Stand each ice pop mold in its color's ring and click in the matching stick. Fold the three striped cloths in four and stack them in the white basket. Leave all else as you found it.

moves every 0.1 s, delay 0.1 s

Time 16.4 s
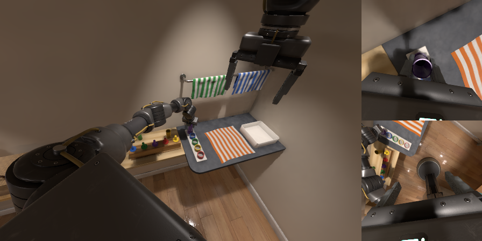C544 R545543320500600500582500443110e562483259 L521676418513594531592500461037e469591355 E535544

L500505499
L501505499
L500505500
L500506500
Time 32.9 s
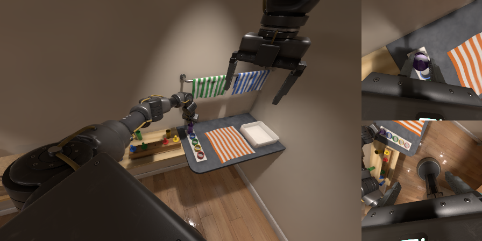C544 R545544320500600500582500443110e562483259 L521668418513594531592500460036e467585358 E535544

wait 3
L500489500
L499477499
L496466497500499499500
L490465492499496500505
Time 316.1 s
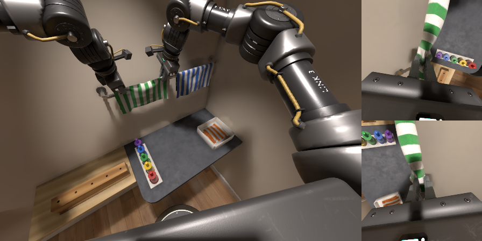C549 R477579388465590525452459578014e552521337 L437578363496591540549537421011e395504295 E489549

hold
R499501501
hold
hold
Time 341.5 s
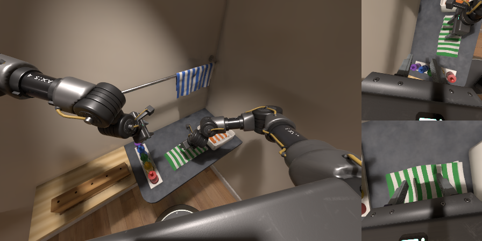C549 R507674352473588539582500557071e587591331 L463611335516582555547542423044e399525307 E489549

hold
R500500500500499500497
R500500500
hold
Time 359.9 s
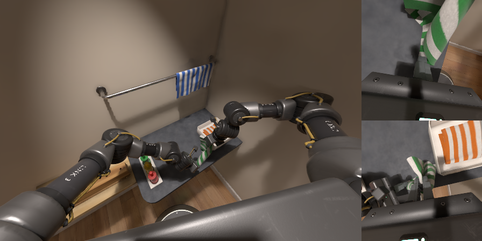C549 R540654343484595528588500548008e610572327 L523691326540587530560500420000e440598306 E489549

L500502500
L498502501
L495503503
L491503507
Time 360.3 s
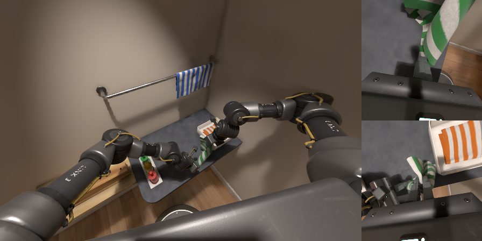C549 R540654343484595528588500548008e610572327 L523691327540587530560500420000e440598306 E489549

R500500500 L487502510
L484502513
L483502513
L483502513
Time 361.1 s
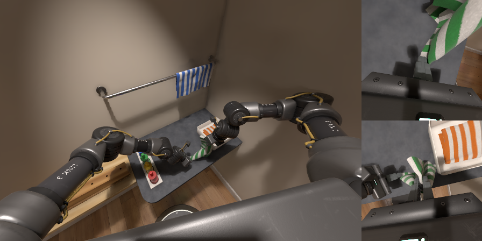C549 R540654343484595528588500548008e610572327 L512691335540587530560500420000e432596307 E489549

L482502513
L484502512
L486502511
L489502509
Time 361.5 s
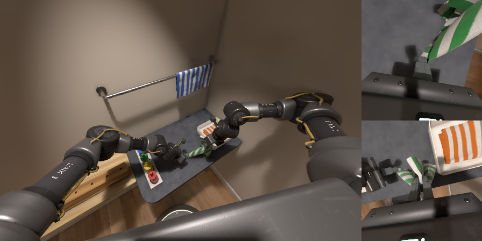C549 R540654343484595528588500548008e610572327 L506691340540587530560500420000e428595307 E489549

L491502507
L493502505
hold
hold
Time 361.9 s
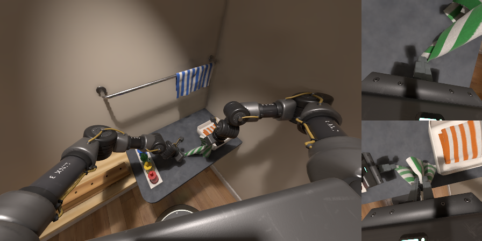C549 R540654343484595528588500548008e610572327 L504691342540586530560500420000e426594307 E489549

hold
hold
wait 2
L498498500
L496495499500500500514
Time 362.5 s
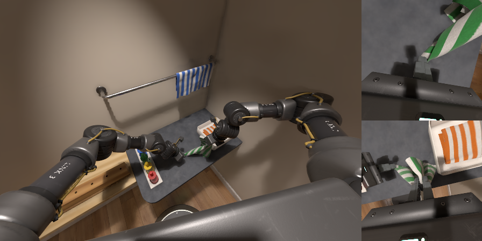C549 R540654343484595528588500548008e610572327 L504691342540586530560500420000e426594307 E489549

L494491497500500500510
L494489494500500500528
L496488490
L497490487500500500526
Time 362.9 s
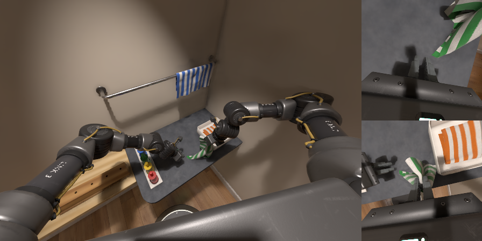C549 R540654343484595528588500548008e610572327 L502688341540587530560500420010e423592308 E489549

L498492489
L499494493
L500497496
hold
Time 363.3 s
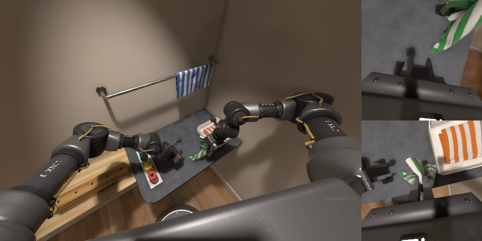C549 R540654343484595528588500548008e610572327 L501685337540587530560500420036e419591308 E489549

hold
hold
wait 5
L502499500500502500500
L504499499500504500500
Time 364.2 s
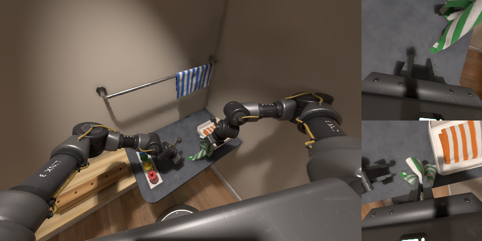C549 R540654343484595528588500548008e610572327 L501685336540587530560500420036e419591308 E489549

L506500498500507500500
L507500497500509500500e507494504
L508500497500510500500
L508500497500510500500
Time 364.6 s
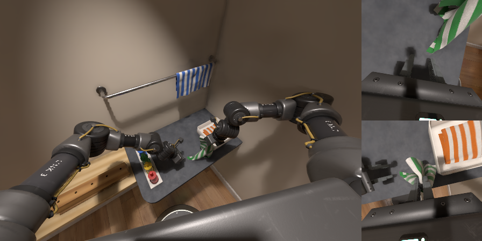C549 R540654343484595528588500548008e610572327 L503685336543587526553500415036e421590309 E489549

L508500496500510500500
L508500496500510500500
L508500496500510500500
L508500497500510500500
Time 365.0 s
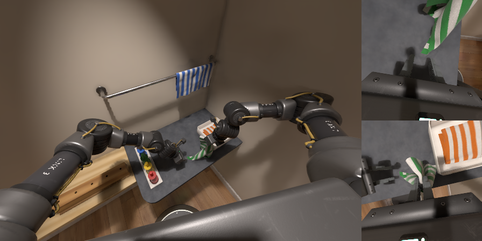C549 R540654343484595528588500548008e610572327 L506685334546587520541500409036e424588310 E489549

L508500497500510500500
L508500497500510500500
L508500496500510500500
L508501497500510500500
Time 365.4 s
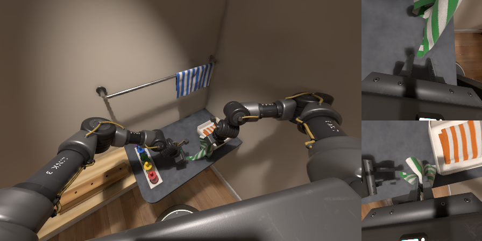C549 R540654343484595528588500548008e610572327 L509685333548587514527500404036e427588311 E489549

L509506498500510500500
L510511499500510500500
L509513499500508500500
L506510500500506500500
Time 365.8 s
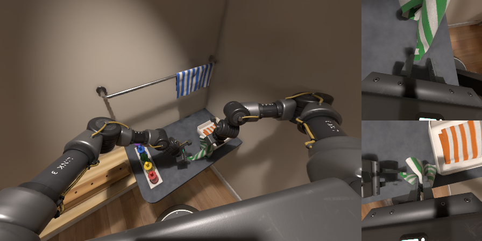C549 R540654343484595528588500548008e610572327 L513687332550587507514500401036e432588311 E489549

L503505500
hold
hold
hold
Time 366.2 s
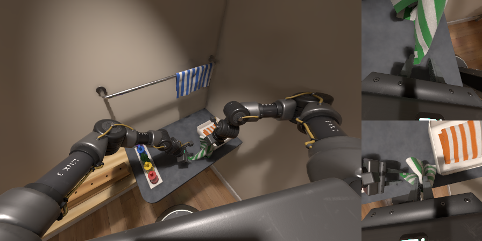C549 R540654343484595528588500548008e610572327 L515690332550587504509500400036e435590310 E489549

L500502500
L500503500
L500504499
L500503500
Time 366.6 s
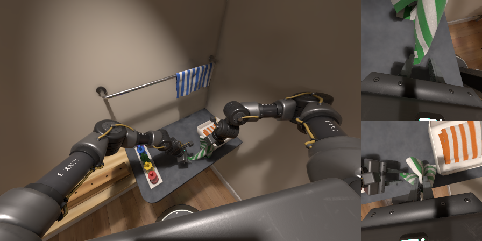C549 R540654343484595528588500548008e610572327 L515690332550587504509500400036e435590310 E489549

L500503500
L500503500
L500504500
L499505500
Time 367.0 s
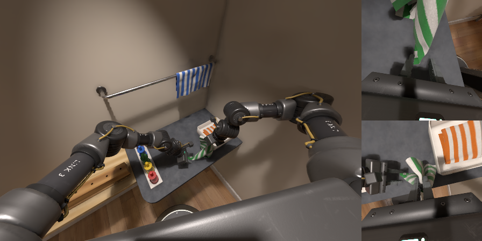C549 R540654343484595528588500548008e610572327 L515691332550586504509500400036e436591309 E489549

L500504500
hold
L500504500499500501500
hold
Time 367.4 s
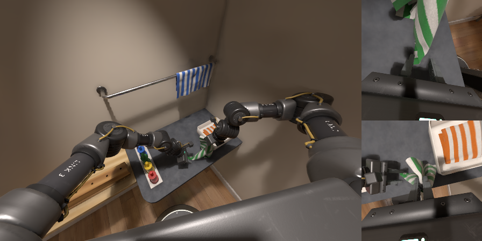C549 R541654343484595528588500548008e610572327 L515692333550586505509501400036e436592310 E489549

hold
L499503500499500500495
hold
L500504500
hold
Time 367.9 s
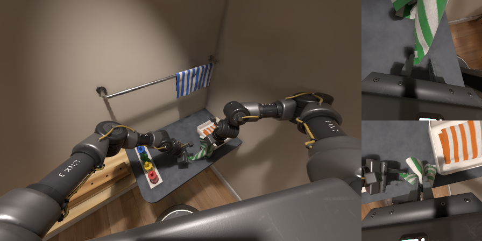C549 R540654343484595528588500548008e610572327 L515691333550586505509501400031e436591309 E489549

L500504498499500501495
hold
L500504498499500500495
hold
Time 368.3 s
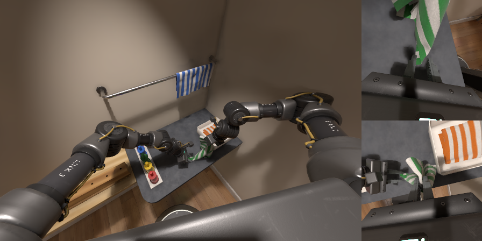C549 R541654343484595528588500548008e610572327 L515691333550587505509501400026e436591309 E489549

L499504498499500500494
hold
L499504498499500501495
hold
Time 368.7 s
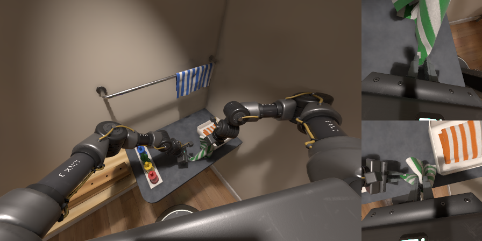C549 R540654343484595528588500548008e610572327 L515691333550586505509501400015e436591309 E489549

L499504498499500501497
hold
L499504498499501500495
hold
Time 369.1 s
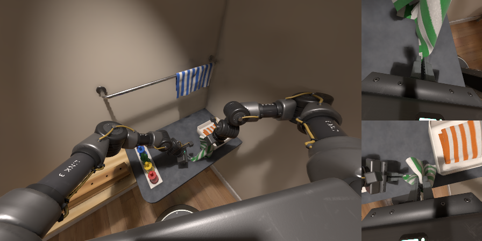C549 R540654343484595528588500548008e610572327 L515691333550587505509501400006e436591309 E489549

L500505498499500501500
hold
hold
hold
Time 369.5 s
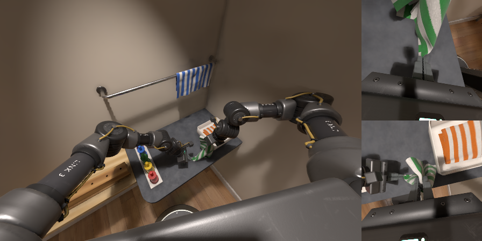C549 R541654343484595528588500548008e611572327 L515691333550587505508500400001e436591310 E489549

L498497499
L497488500
L496477502
L494469503500499500500
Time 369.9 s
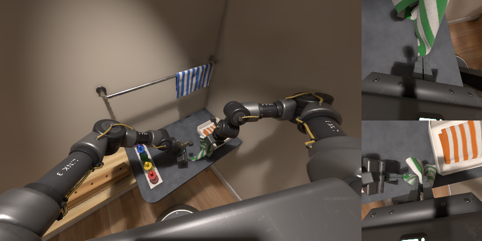C549 R540654343484595528588500548008e610572327 L514688333549587504509500400000e435590310 E489549

L491466505499496501500e485474509
L489467507499492502500e486473508
L502508498500501500500e504506498
L507521495501505499500
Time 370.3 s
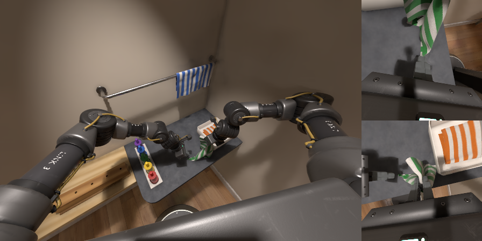C549 R541654343484595528588500548008e611572327 L511676335548588507515500401000e429580313 E489549

L506518494
hold
hold
hold
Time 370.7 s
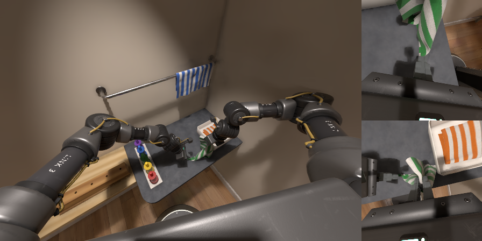C549 R540654343484595528588500548008e610572327 L513682333549587505510500400000e431584312 E489549

hold
hold
hold
L500500500
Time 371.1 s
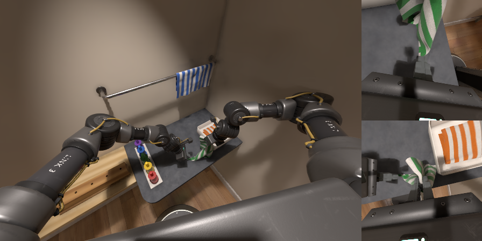C549 R540654343484595528588500548008e610572327 L513682333549587505510500400000e431585312 E489549

hold
hold
hold
hold
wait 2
